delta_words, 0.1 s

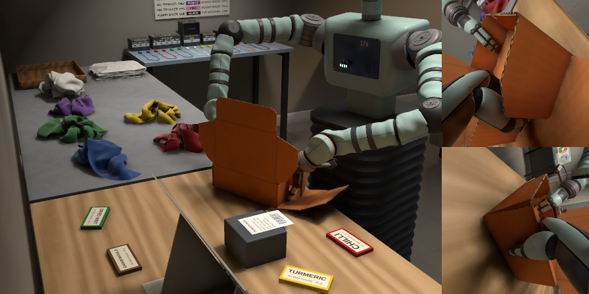R 13 654 1473, -26 91 -33, 77 -1 -63, 3, tips 12 46 103, 17 62 105, 3 62 105. L 172 669 1300, -25 94 -25, 75 3 -66, 0, tips 13 -21 104, 17 -35 102, 4 -33 102. Base. Camera 686, -1 37 93, 100 2 0

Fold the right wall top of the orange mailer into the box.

R right 0 tipaway 0 close 3t506530478i500485496m500487496 L down 1 tipaway 0 open 5t500504500i500497501m499496501 B500500500
